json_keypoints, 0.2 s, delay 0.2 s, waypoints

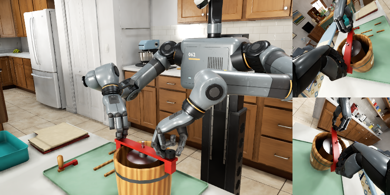R 595 -76 236, 0 1 -100, 55 84 0, 23, tips 18 27 123, 25 66 124, 6 67 124, -13 40 59. L 605 144 238, 0 0 -100, -54 84 0, 24, tips 17 -27 123, 25 -68 125, 6 -67 124, -13 -40 59. Camera 1135 516 576, -73 -63 -26, -65 76 -3
{"right": {"points": [595.3, -76.4, 356.3, 583.5, -93.9, 236.2, 607.2, -57.7, 236.4], "thumb": [17.7, 26.7, 123.4], "index": [25.2, 65.6, 124.2], "middle": [5.6, 67.4, 124.4], "ring": [-13.3, 40.1, 59.1]}, "left": {"points": [605.2, 144.1, 357.8, 592.8, 162.9, 237.9, 616.7, 125.6, 237.7], "thumb": [16.7, -26.9, 123.5], "index": [25.4, -67.7, 124.9], "middle": [5.6, -67.5, 124.2], "ring": [-13.2, -40.0, 59.4]}}

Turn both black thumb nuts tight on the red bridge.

{"right": {"points": [595.4, -77.0, 356.2, 574.5, -89.2, 236.1, 615.8, -63.6, 236.2], "thumb": [17.1, 24.4, 123.6], "index": [25.3, 68.6, 124.4], "middle": [5.6, 70.6, 124.7], "ring": [-13.2, 40.1, 60.4]}, "left": {"points": [606.3, 146.0, 358.4, 603.1, 169.1, 238.1, 609.3, 120.2, 238.7], "thumb": [16.8, -24.4, 123.6], "index": [25.5, -70.3, 125.2], "middle": [5.6, -70.5, 124.6], "ring": [-13.2, -40.0, 60.9]}}
